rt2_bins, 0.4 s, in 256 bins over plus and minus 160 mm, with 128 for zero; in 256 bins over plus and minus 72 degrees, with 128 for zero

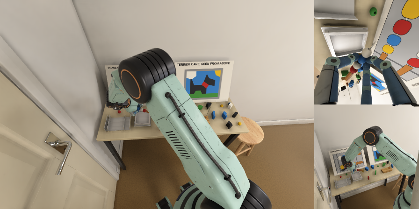R 574 21 879, 30 -51 -81, 55 -60 58, 11, tips 0 -28 146, 6 2 147, -5 2 147. Base. Camera 41 173 1519, 58 -31 -75, -47 -88 0

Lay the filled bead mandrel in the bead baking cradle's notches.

0 154 197 114 135 131 153 224 128 128 128 128 128 128 128 128 128 128 128 128
